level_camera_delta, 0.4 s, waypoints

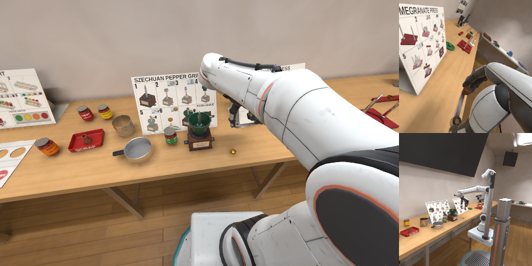R 205 441 464, 13 99 2, 98 -13 12, 100, tips 21 5 177, 34 127 178, 9 125 178, -14 60 80, -31 59 72. Base. Head -1 48. Camera 1426, 0 74 67, 100 0 0

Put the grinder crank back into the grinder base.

R347439512499497501486t501516500i499492500m500493499r500500500l501500500 B500500500
